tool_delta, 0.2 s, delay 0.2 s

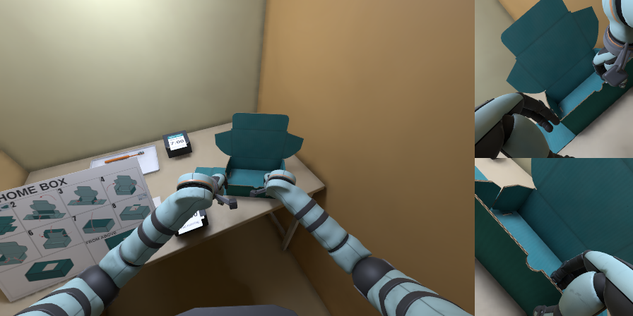R 117 585 431, 0 100 6, 5 -6 100, 24, tips 13 21 105, 18 58 105, 4 57 105. L -45 487 342, 14 99 8, -9 10 -99, 44, tips 12 -11 105, 18 -67 105, 3 -68 105. Base. Head -2 40. Camera 1440, 0 69 72, 100 0 0

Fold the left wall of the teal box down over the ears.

R504497498499500504485t500507500i500493500m500492500 L499500500t500501500i500500500m500500500 B500500500
